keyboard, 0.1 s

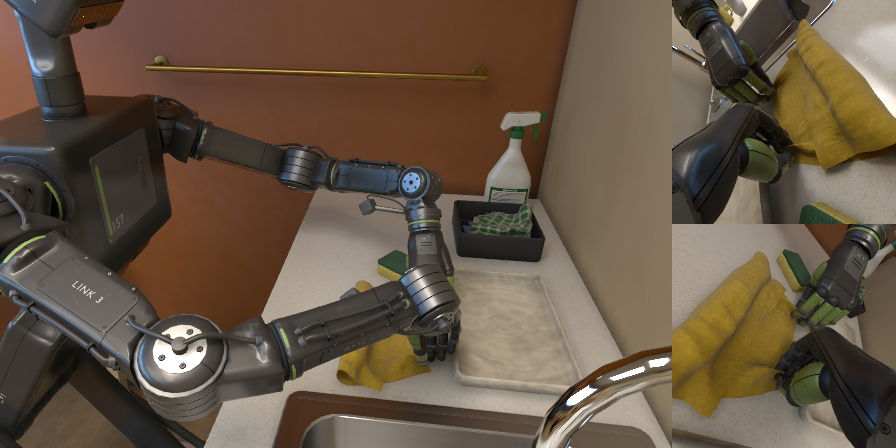R 143 559 614, 10 99 -1, 23 -1 97, 0, tips 17 44 121, 21 57 123, 4 57 124, -12 58 122, -28 60 109. L 161 558 755, 11 99 -1, 5 1 100, 1, tips 16 -43 121, 21 -58 124, 4 -60 124, -12 -58 121, -27 -60 109. Base. Camera 1483, 0 46 89, 100 0 0

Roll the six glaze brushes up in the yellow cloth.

R> w1 thumb 0 1 -1 L> x1 thumb 0 -1 -1
